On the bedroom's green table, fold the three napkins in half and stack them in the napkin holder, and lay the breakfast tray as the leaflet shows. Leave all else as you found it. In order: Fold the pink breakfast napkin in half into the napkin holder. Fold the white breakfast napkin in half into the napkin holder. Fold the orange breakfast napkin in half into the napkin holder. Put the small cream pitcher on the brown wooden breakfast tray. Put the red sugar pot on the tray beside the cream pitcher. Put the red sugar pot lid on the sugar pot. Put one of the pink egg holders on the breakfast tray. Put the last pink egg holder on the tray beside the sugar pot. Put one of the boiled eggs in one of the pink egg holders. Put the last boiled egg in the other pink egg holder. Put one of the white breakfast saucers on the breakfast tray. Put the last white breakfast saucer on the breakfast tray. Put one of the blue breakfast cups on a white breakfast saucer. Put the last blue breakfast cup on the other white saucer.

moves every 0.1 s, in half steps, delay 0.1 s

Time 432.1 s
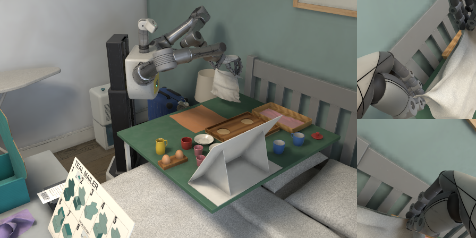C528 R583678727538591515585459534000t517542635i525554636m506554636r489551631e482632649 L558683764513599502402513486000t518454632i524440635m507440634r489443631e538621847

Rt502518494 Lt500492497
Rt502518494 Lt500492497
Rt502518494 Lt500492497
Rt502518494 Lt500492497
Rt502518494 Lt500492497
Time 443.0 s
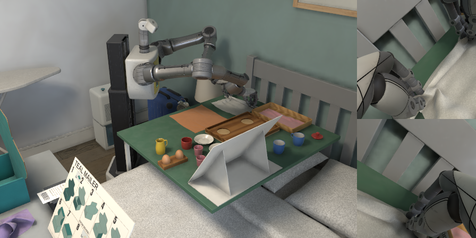C528 R614740749526595515584470546000t517542635i525554636m506554636r489551631e529652678 L582740782519598505405520475000t518454632i524440635m507440634r489443631e554655852

R492498500499500504500t502518494e505478522 L491498496499500504500t500492497
R494498500t502518494 Lt500492497
Rt502518494 Lt500492497
Rt502518494 Lt500492497
R496500501498500499500t502518494 Lt500492497
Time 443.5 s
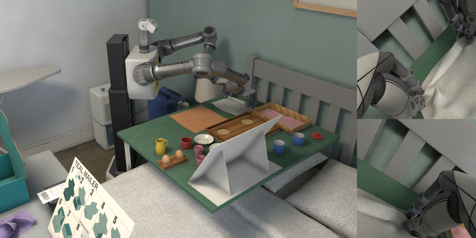C528 R613740749524596514584472546000t517542635i525554636m506554636r489551631e529649680 L581739781517598505405518475000t518454632i524440635m507440634r489443631e554655852

Rt502518494 Lt500492497
Rt502518494 Lt500492497
Rt502518493 Lt500492497
Rt502518493 Lt500492497
Rt502518493 Lt500492497
R497500503t502518494 Lt500492497
Rt502518494 Lt500492497
R495500503t502518494 Lt500492497
Rt502518494 Lt500492497
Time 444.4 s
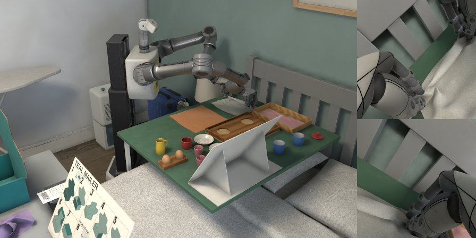C528 R613740749524596514584472546000t517542635i525554636m506554636r489551631e529650680 L581740781517598505405518475000t518454632i524440635m507440634r489443631e554655852

Rt502518494 Lt500492497
Rt502518494 Lt500492497
Rt502517494i498490496m500496497r500501500 Lt500493498i500505498
Rt501509497i499498499m500501499r500506501 Lt499499500i500502499m499500500r500497500
Rt500499499i500509501m500508500r500511501 Lt499506501i500498500m500497500r500493500
Rt499494499i500511500m500510500r500512500 Lt498509502i500496501m500496501r500492500
Ri499510499m500510500 Lt498509502
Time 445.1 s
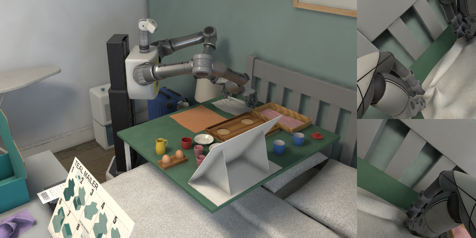C528 R613740749524596514584472546003t517541634i525561636m506561635r489562632e529650680 L581739781517598505405518475005t517459634i524438635m506437635r489437631e554655852

Ri499505499m500505500 Lt499505501
Ri499501500m500501500 Li500499500
hold
Rt499496500i500503500m500503500r500504500 Lt500502500i500498500m500498500r500498500
Lt499504500i500496500m500496500r500496500
Lm500496500
